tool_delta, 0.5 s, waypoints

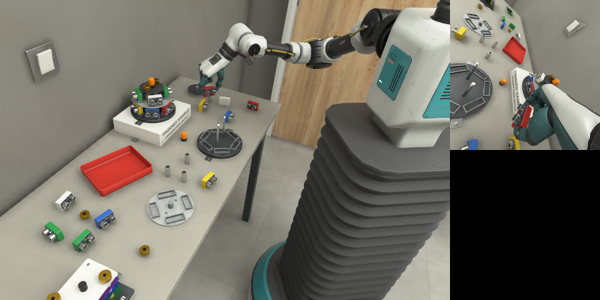R -15 586 1081, -10 98 16, -86 0 -51, 28, tips 15 16 124, 15 74 125, 6 45 63, -10 41 57, -21 40 52. Base. Camera 737, 5 63 78, 100 -7 0

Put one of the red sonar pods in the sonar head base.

R638492468490502449485t501512498i501489498m500500500r500502499l500501499 B500500500
